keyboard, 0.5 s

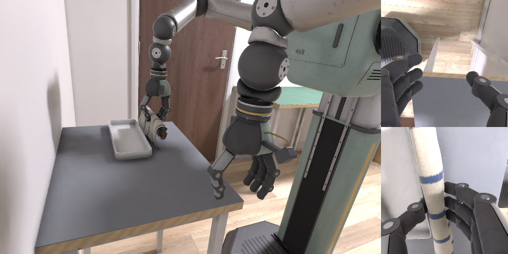R -104 293 827, -2 100 -1, 92 2 39, 16, tips 0 -28 146, 23 6 147, 0 5 147, -23 5 147. L 118 265 378, 0 100 0, -92 0 -38, 63, tips 0 41 145, 23 -39 147, 0 -39 147, -23 -40 147. Base. Camera 380, 3 36 93, 100 -9 0

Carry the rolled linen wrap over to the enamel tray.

R> a52 f26 s23 k1 e1 j2 x15
